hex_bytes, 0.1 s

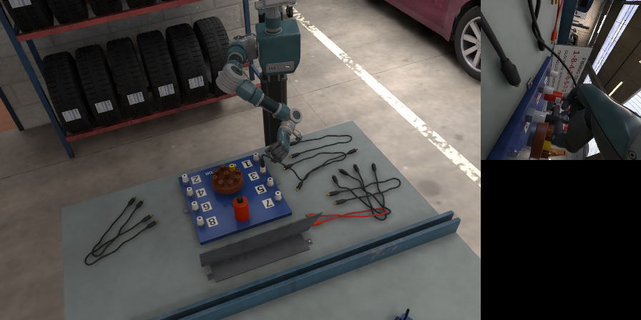R 7 1212 1299, -82 41 -40, 37 -16 -92, 14, tips 17 27 107, 17 67 108, 6 44 74, -10 40 66, -21 39 59. Base. Camera 1283, -6 68 73, 100 9 0

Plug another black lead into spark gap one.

7FA7FA80C800800800DAB80080080080080080080080080080080080080080080080D83D7FF
